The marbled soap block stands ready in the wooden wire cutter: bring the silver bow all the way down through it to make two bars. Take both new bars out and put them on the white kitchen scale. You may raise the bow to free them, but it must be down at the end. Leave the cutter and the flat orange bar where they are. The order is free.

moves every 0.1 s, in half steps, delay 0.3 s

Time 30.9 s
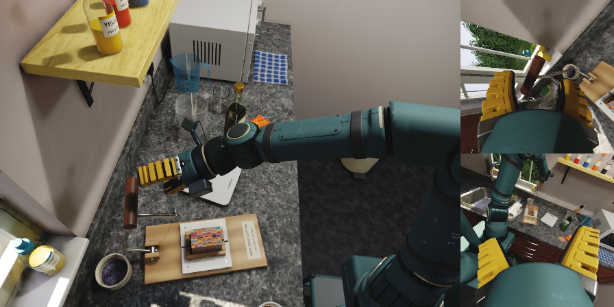C554 R672588341406531487475462589087e722569263 L474627317412543479534587535063e589569307

L547548498532484500500
L550558499533484502508
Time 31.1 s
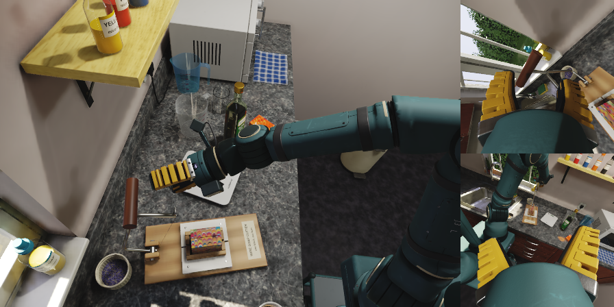C554 R672588341406531487475462589087e722569263 L477629318412540476528586542063e592570310

L548564500532484500500
L547568498532484500503
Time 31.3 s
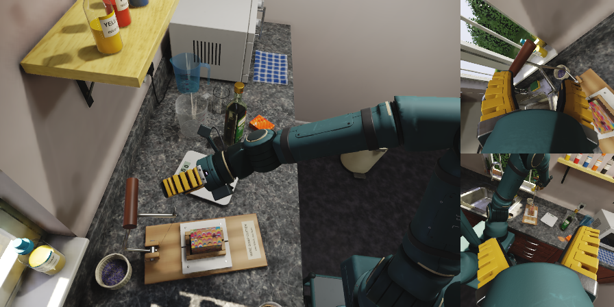C554 R672588341406531487475462589087e722569263 L482634317413542476524581554069e596571314

L545568497532484500500e517520534
L539562496532484500503
